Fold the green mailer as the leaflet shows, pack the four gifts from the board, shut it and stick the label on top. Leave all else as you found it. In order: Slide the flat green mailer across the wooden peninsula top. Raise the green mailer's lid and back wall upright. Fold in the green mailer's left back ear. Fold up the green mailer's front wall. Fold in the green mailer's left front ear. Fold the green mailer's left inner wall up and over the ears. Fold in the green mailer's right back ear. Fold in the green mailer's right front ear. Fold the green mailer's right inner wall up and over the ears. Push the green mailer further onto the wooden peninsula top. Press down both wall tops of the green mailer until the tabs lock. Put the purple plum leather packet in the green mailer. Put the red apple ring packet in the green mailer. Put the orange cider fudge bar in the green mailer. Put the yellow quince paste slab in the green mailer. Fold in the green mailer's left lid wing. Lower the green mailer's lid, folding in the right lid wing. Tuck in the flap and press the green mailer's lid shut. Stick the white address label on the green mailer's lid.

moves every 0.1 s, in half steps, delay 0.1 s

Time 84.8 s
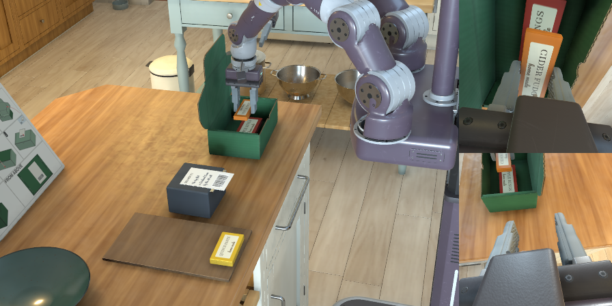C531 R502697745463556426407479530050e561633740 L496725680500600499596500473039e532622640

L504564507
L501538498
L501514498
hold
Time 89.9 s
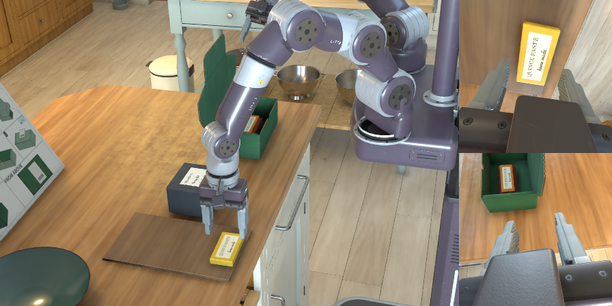C531 R502697745463556426407479530050e561633740 L482733550500600500596500472067e522619569

L504554501
L502534499
L502516499
L502502499500500500497
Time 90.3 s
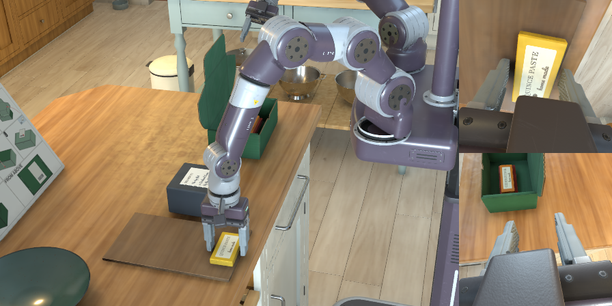C531 R502697745463556426407479530050e561633740 L482743550500600500596500472067e517627567

hold
L502498499500500500497
hold
L502498501500500500497
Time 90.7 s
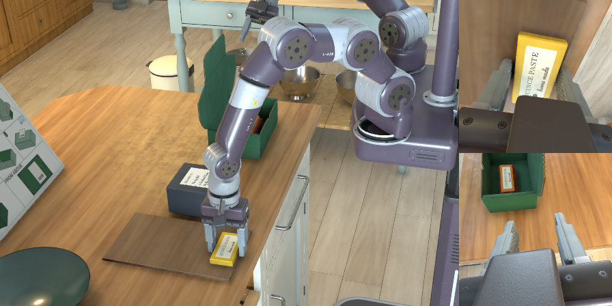C531 R502697745463556426407479530050e561633740 L482743550500600500596500472061e517628567

hold
L502498499501500502497
hold
L502498499500500500497
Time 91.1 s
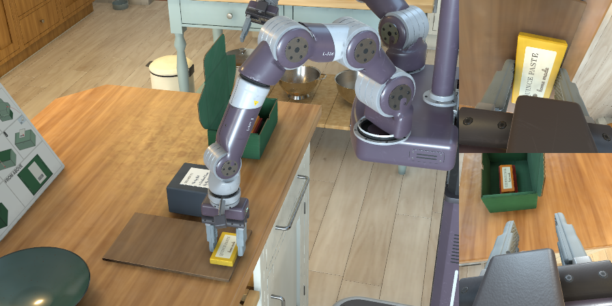C531 R502697745463556426407479530050e561633740 L483743550500600500596500472055e517627567

hold
L502498499500500500497
hold
L502470499500500500497
L502422499
